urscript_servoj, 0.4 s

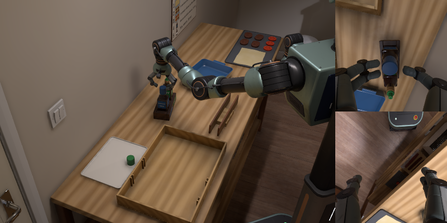R joints 26 -7 90 -7 -116 -90, 536 -195 120, 0 0 -100, 0 100 0, 126, tips 0 -75 146, 12 74 147, -12 74 147. L joints 49 25 54 16 -104 -140, 617 464 172, 1 1 -100, 58 82 1, 43, tips 0 31 129, 12 -29 131, -12 -28 130. Torso joints 832. Base. Camera -804 935 1229, 73 -26 -63, -33 -94 0
servoj([0.4472, -0.1197, 1.5711, -0.1205, -2.0160, -1.5710]) # right
rq_move(0) # right
set_thumb([0.000, -0.075, 0.146]) # right
set_index([0.012, 0.074, 0.147]) # right
set_middle([-0.012, 0.074, 0.147]) # right
servoj([0.8614, 0.4353, 0.9353, 0.2858, -1.8171, -2.4507]) # left
rq_move(169) # left
set_thumb([0.000, 0.031, 0.129]) # left
set_index([0.012, -0.029, 0.131]) # left
set_middle([-0.012, -0.028, 0.130]) # left
set_torso([0.832])
set_base([0.000, 0.000, 0.0000])

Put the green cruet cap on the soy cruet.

servoj([0.4456, -0.1207, 1.5740, -0.1218, -2.0167, -1.5715]) # right
servoj([0.6363, 0.6528, 1.2379, 0.5063, -1.7958, -2.0142]) # left
rq_move(158) # left
set_thumb([0.000, 0.033, 0.130]) # left
set_index([0.012, -0.031, 0.131]) # left
set_middle([-0.012, -0.032, 0.131]) # left
